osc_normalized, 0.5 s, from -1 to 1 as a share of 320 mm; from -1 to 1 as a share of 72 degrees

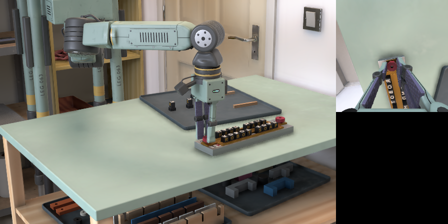R 832 140 49, 0 0 -100, -100 -2 0, 23. Base. Camera 2009 -460 534, -88 37 -31, 39 92 -2

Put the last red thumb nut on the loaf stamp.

[-0.001, 0.000, 0.000, 0.003, -0.003, -0.354, 0.80, 0.000, 0.000, 0.000]
